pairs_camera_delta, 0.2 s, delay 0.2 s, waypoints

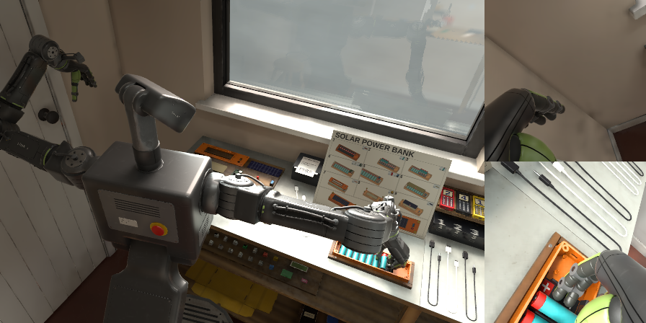R 475 329 1179, -23 71 66, 88 45 -18, 25, tips 14 25 124, 25 64 125, 7 66 126, -10 43 56, -22 42 51. L -575 -256 1291, -3 79 62, -24 59 -77, 96, tips 15 12 123, 21 -106 124, 4 -106 125, -13 -107 122, -28 -104 102. Base. Camera 1006, 3 -79 -62

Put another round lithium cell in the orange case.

R: position x=+0 y=-12 z=-9 grip=-1 thumb thumb_x=+0 thumb_y=+1 thumb_z=+0 index index_x=+0 index_y=+0 index_z=+0 middle middle_x=+0 middle_y=+0 middle_z=+0 ring ring_x=+0 ring_y=+0 ring_z=+0 little little_x=+0 little_y=+0 little_z=+0 | L: position x=-1 y=+0 z=+0 | base forward=+0 left=+0 turn_left=+0.0
